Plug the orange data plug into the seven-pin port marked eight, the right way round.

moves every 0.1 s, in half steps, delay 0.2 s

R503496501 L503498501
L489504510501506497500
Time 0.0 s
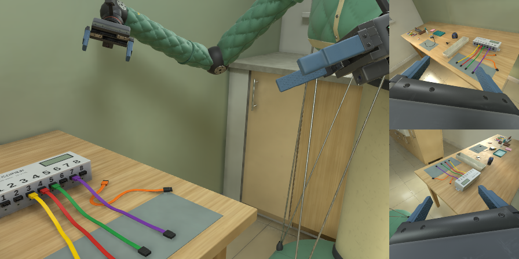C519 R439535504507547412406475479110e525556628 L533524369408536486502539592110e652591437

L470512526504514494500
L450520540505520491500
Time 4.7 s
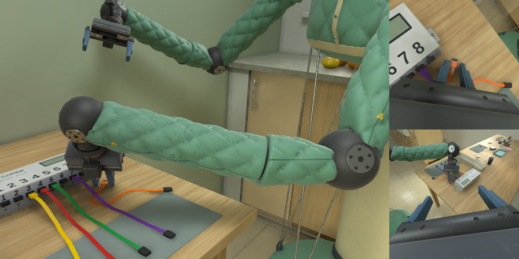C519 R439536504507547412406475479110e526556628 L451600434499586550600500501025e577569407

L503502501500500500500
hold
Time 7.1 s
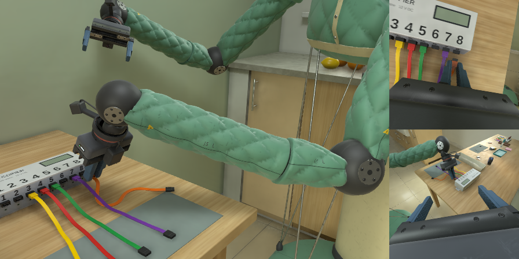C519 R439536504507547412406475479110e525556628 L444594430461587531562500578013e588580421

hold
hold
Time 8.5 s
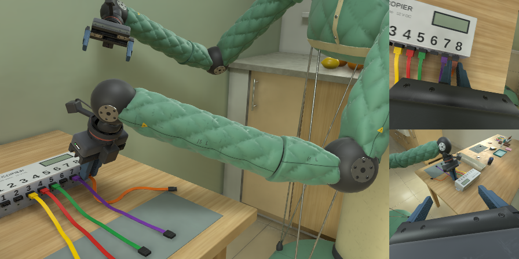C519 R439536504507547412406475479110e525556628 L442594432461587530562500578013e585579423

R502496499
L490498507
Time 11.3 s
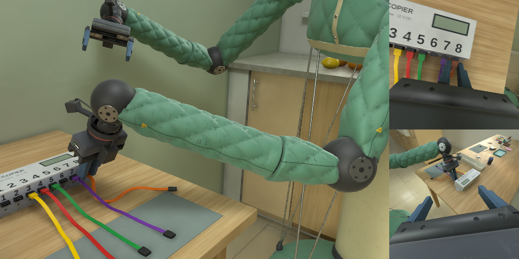C519 R439536504507547412406475479110e525556628 L441594432460586531562501579016e585580423

L504488498
L505478497
L508460494
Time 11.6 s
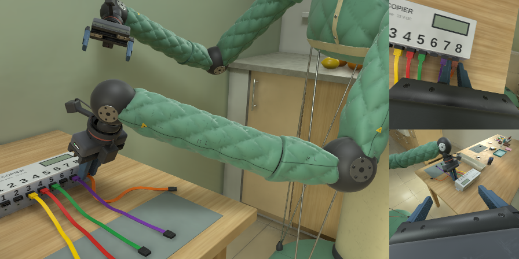C519 R439536504507547412406475479110e525556628 L441593432460586531562501579016e585580423

L514444491500500500540
L522430485500500500540
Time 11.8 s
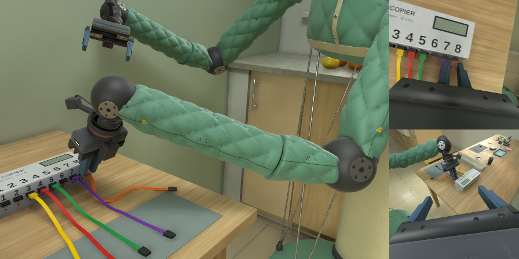C519 R439536504507547412406475479110e525556628 L442590432460586531562501579016e585579423

L526424481500500500540e490486474
L527430478500500500540
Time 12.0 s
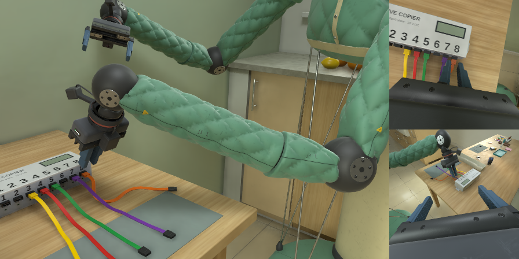C519 R439536504507547412406475479110e525556628 L444582430460586530562501579035e585579421

L525440479500500500540
L520458486502500499540
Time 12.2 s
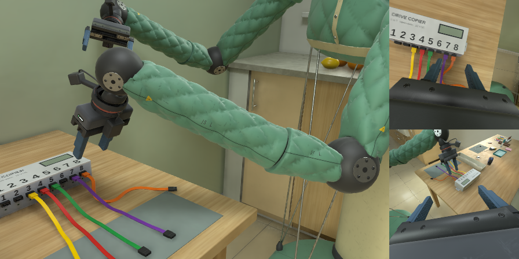C519 R439535504507547412406475479110e525556628 L447575428460586530562501579056e585578418

L512472492502500499540
L505488497500502500531
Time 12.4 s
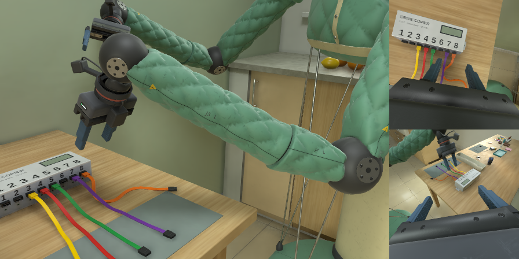C519 R439535504507547412406475479110e526556628 L449570426460586531561501579079e585577417

L504496498
L504498498500500500500
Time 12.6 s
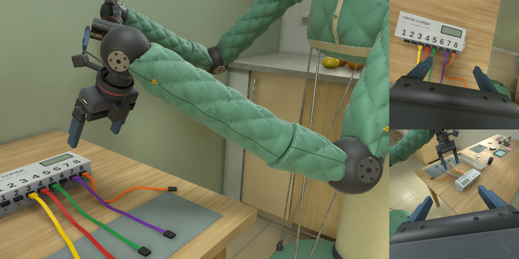C519 R439536504507547412406475479110e525556628 L449569426460586531562501579110e585577417

hold
L502496499
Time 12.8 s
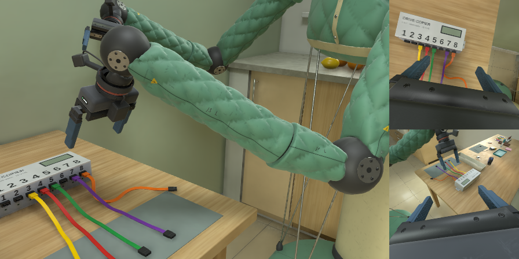C519 R439536504507547412406475479110e525556628 L449569426460586531562501578110e585577416

hold
hold
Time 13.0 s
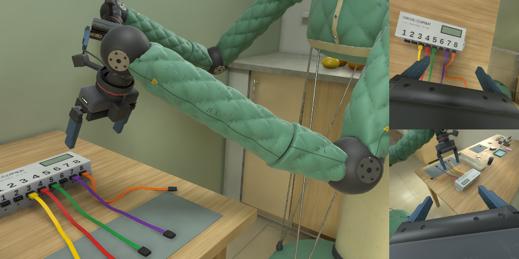C519 R439536504507547412406475479110e525556628 L449569426460586531562501579110e585577416

hold
hold
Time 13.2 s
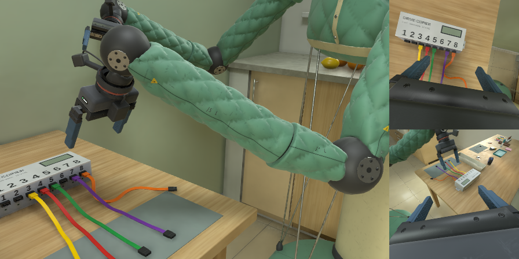C519 R439536504507547412406475479110e525556628 L449569426460586531562501579110e585577416

hold
hold
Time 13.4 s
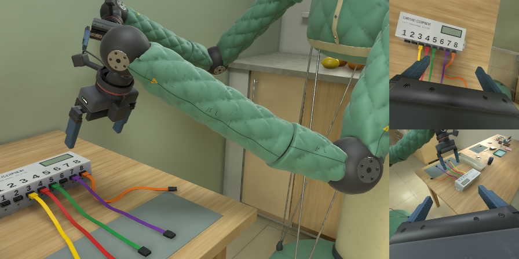C519 R439536504507547412406475479110e525556628 L449569426460586531562501579110e585577416

hold
hold
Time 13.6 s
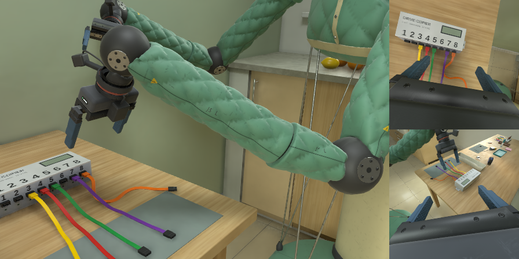C519 R439536504507547412406475479110e525556628 L449569426460586531562501579110e585577416

done
